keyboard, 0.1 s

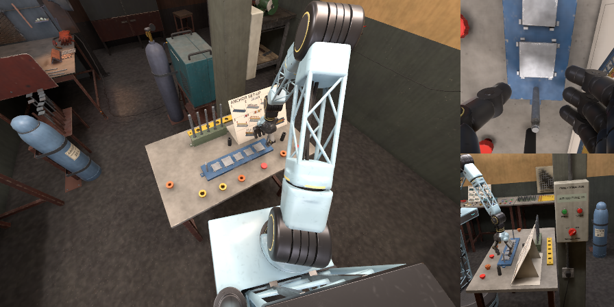R 216 836 704, 0 100 0, -47 0 88, 68, tips 0 -47 176, 30 44 178, 0 45 178, -30 44 178. Camera 929, 0 82 58, 100 0 0

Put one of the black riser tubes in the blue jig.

> d24 r5 w10
